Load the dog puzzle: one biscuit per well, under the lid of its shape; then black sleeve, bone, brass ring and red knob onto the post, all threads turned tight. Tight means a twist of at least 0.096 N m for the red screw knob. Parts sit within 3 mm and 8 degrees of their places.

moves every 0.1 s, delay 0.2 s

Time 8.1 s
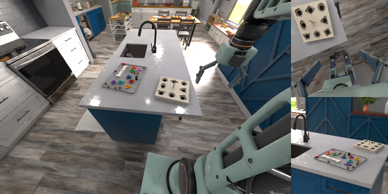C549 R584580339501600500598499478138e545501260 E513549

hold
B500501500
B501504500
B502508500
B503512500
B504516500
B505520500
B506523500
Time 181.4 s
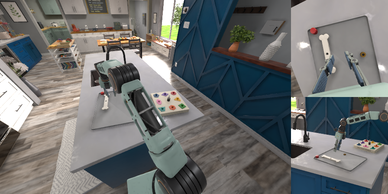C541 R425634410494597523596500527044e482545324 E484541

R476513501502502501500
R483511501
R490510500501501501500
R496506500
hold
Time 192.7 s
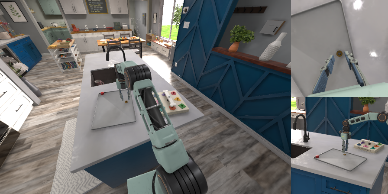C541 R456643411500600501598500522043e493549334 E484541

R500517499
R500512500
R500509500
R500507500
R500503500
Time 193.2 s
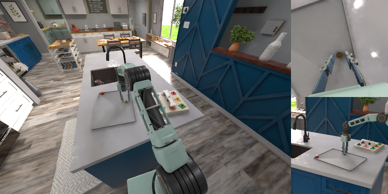C541 R456649411500600501597500522043e492551335 E484541

hold
R500500500500500500460
R500500500500500500460
R500500500500500500460
R500499500500500500464
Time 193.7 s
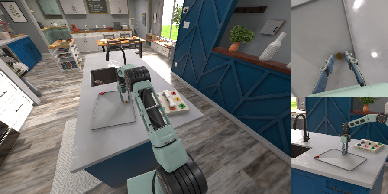C541 R456651411500600501597500522040e492552335 E484541

hold
R500500500
hold
hold
R501492500
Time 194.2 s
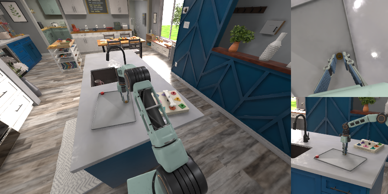C541 R456651411500600501597500522025e492552335 E484541

R502483500
R508474500
R517469499
R529467499
R539468499
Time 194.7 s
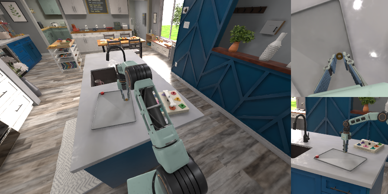C541 R459642411500600501597500522025e494548334 E484541

R545473499
R549477498499499499500
R550482498
R551485499
R552487499
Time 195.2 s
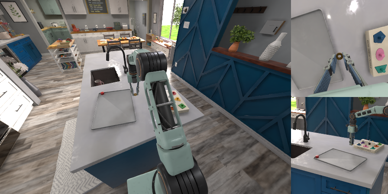C541 R484626410500600501597500523025e508533328 E484541

R553489498500500500500
R553492498
R554493498
R553495499
R553496499
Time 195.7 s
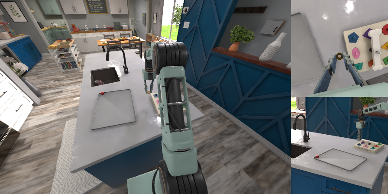C541 R513621409500600501597500523025e521527324 E484541

R552499498
R551501498
R546503499500499499500
R539505499
R531507499
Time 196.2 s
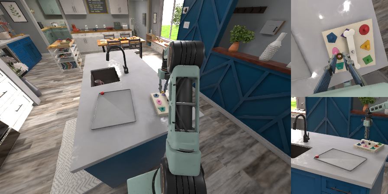C541 R539620409500600501597500523025e530527324 E484541

R523508499
R514509500
R507509500
R503505500
hold
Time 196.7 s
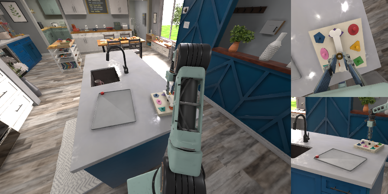C541 R552625408501600501597499524025e536529325 E484541

hold
hold
R500504500
R500508500
R500510500
R500510500
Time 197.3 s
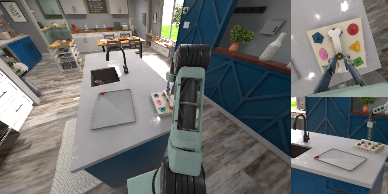C541 R552627408501600501597499524025e536529326 E484541

R500509500
R500509500
R500508500
R500506500
R500503500
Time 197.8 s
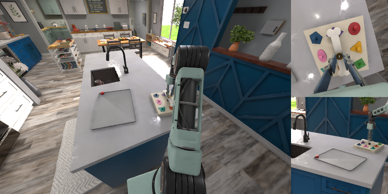C541 R552632408501600501597499524025e536531327 E484541

hold
hold
R500500500500500500510
hold
hold
hold
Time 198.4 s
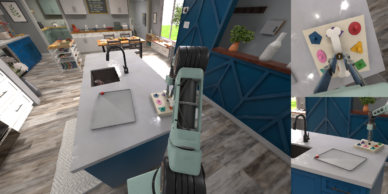C541 R552633408501600501597499524027e537531327 E484541

R500496500
R500488500
R498479500
R494471501
R483469504502499501512
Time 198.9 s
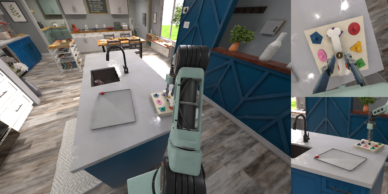C541 R552628408501600501597499524036e536529326 E484541

R467473506504497502500
R455481508505496502500
R449488509506496502500
R447494510507497502500
R448497510506497502500
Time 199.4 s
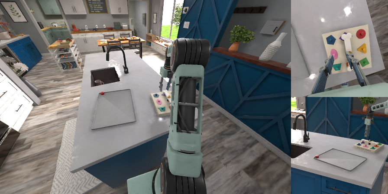C541 R537616411498600507596500528048e532525322 E484541

R448499510506496502500
R447500510506496502500
R448502509506496502500
R449503510506496503500
R449505510506496503500
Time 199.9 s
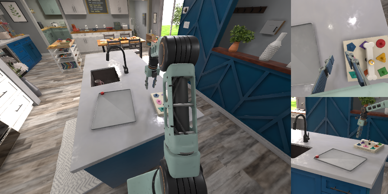C541 R505615417494598519594499535048e521523319 E484541

R448505510507496503500
R448505510507497503500
R448506510506496503500
R449507510506496503500
R449507510506496503500
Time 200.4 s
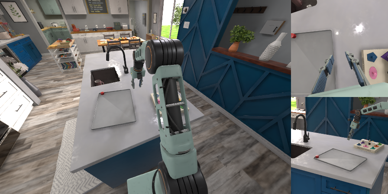C541 R477618422487595529591499542048e511526321 E484541

R448508510506496503500
R449509510506497503500
R448510510507497504500
R448510510507496504500
R450510510506496504500
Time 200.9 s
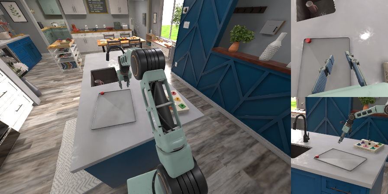C541 R448623427480590538588499548048e500533325 E484541

R450511511506496504500
R449512510506496504500
R448513510506496503500
R451513510506496503500
R453514510506496504500
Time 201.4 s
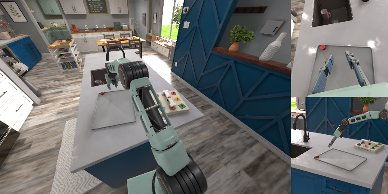C541 R420629433471584546584499554048e487547329 E484541

R456514510506497504500
R462514508505497504500
R469514506504497503500
R476513506503498502500
R483511504502499502500
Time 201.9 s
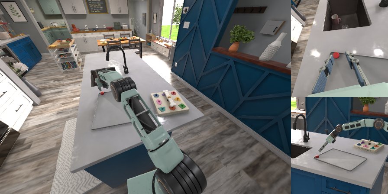C541 R400636437464579550581500559048e477562332 E484541

R490509502
R496505502501500501500
R499503501
hold
hold
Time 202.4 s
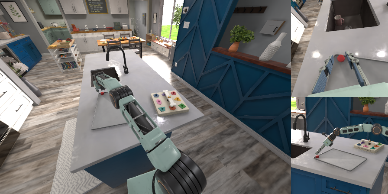C541 R393641438462577552580500560048e473574333 E484541

hold
R500507500
R500514500
R500516500
R501513500
R501508500
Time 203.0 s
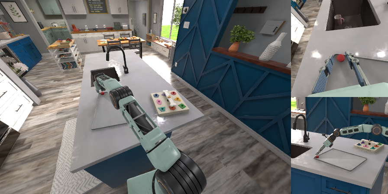C541 R393643438462577552580500560048e473575333 E484541

R500505500
hold
R500501500
R500500500500500500460
R500500500500500500460
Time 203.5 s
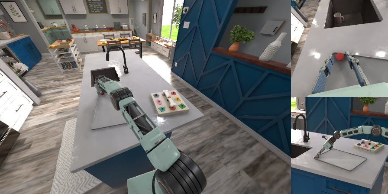C541 R393648438462576552580500560048e473577334 E484541

R500500500500500500460
R500500500500500500462
hold
hold
hold
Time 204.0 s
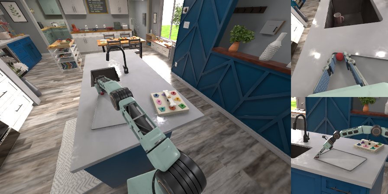C541 R393648438462576552580500560031e473577334 E484541

hold
R501492500
R504483499
R513475497
R523471495500501500500
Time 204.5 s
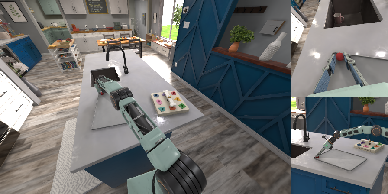C541 R393646438462576552580500560030e473574333 E484541

R536471493
R545474491499502500500
R550479490499502499500
R552483489499502499500
R552486488499502499500
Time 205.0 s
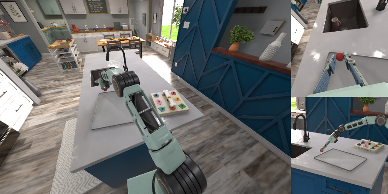C541 R410631435462576553582500558030e486547329 E484541

R553488489499502500500
R553489489499502500500
R554490490
R554491489499501499500
R554492489499502499500
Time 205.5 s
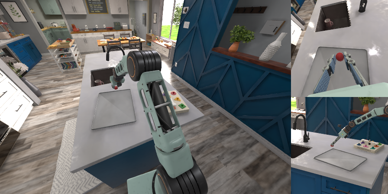C541 R439624429464576554583500555030e505529322 E484541

R553493489
R554494489500502500500
R554495489500502500500
R553496489499502500500
R553496489
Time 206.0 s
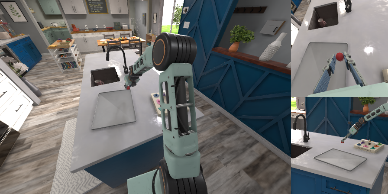C541 R469620423467576556585499552030e525519315 E484541

R555497489499501500500
R554497489500502500500
R554498489500502500500
R554499489500502500500
R555499490499502500500
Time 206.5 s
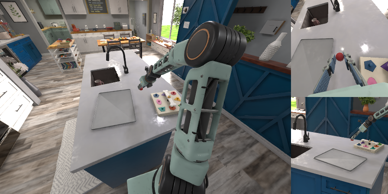C541 R498618417468576556587499549030e545516306 E484541

R554500490
R553501489500501500500
R554503489500502500500
R552503489500502500500
R546504491500502500500
